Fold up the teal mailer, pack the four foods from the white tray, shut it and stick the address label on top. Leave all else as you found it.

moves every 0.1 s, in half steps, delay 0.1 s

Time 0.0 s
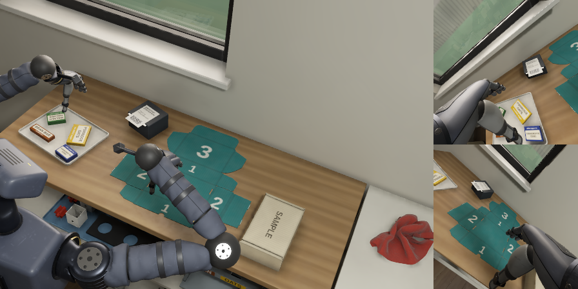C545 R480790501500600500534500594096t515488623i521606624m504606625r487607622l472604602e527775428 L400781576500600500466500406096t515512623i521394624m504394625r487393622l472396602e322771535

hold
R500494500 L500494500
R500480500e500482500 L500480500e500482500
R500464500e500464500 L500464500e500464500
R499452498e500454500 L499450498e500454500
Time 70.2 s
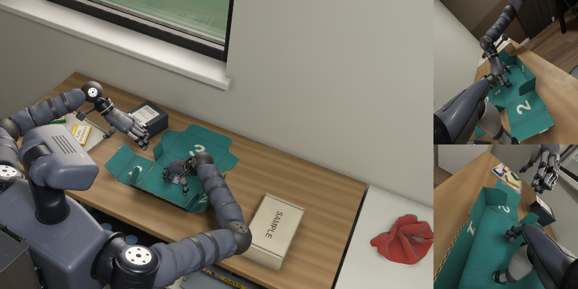C545 R491843540500600501427499569074t515501624i523592625m506588625r490540565l478540558e538792451 L444818562513599495409514540096t515536607i521370607m504371608r488372607l470379587e352790538

L499502479501460504500t500499500
L499500466500438506500t500498501r500501501l501500500
L505498458499428509500t500493505i500504502m500502501
L513498458499426509500t500499501i500501501m500499500r500502502l501501502
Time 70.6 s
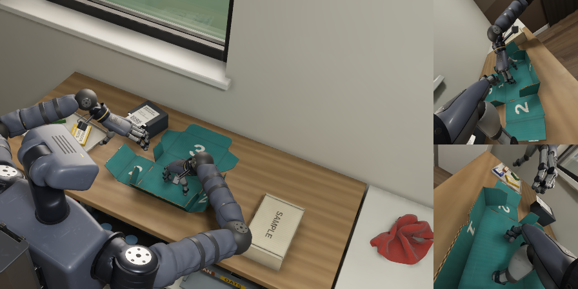C545 R491843540500600501427499569074t515501624i523592625m506588625r490540565l478540558e538792451 L443817555509600500400509502096t515533608i521372608m504371609r488371606l470376585e342787535

L520498460497426509500t500494504i500504502m500502501e507504502
L527498466495424510500t500501500i500498499m500499500r500502502l501502502e540516514
L537498471493420511500t500495503i500502501m500502501e574520526
L545496477493418511500t500501500i500501502m500503503r500502502l500500501
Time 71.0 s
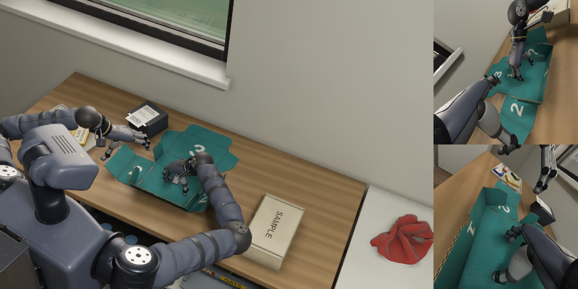C545 R491843540500600501427499569074t515501624i523592625m506588625r490540565l478540558e538792451 L448816546501600500414501449096t515530611i521373609m504372609r488373608l471380589e349789537

L549496484491422511500t500497502i500502501m500502501
L550496492487428513500t500489507i500506504m500504502r500502502l500500499
L547496501485436511500t500500501i500500501m500500501l500500501
L542498507486446509500t500495503i500504502m500502501r500502501l500501501e588484511
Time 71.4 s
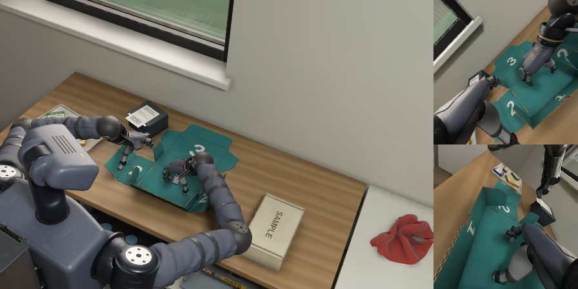C545 R491843540500600501427499569074t515501624i523592625m506588625r490540565l478540558e538792451 L457815543496600491452490413096t515523616i521378613m504375612r488375610l471380589e373791542

L534500514485460507500t500506497i500500501m500502503l500500501e560468510
L529500524485474505500t500497502i500503502m500502501e539464508
R504540494 L521504544482492504500t500485506i500508504m500505502e515476506
L517510566481510500500t500503498i500499500m500500501
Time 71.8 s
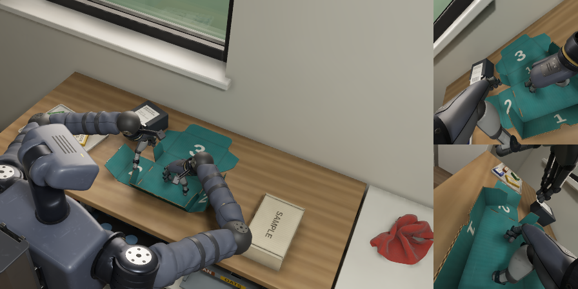C545 R491843540500600501427499569074t515501624i523593625m506588625r490540565l478540558e538792451 L463814547494598479472479407096t515521618i521382615m504378614r488377611l471380590e382785544

L517520597478528497500m500499501
L517526621475538494500
L515528621477538493500
L514524601483532493500
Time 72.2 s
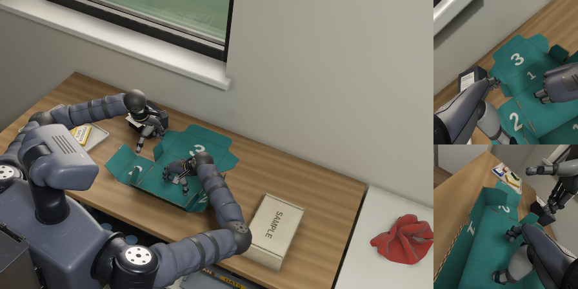C545 R491843540500600501427499569074t515501624i524592625m506588625r490540565l478540558e538792451 L466818568490593464450464421096t515528614i521378614m504377615r488377611l471380590e384784544

L509516558492518496500
L506508523
L503504508502502499500
hold
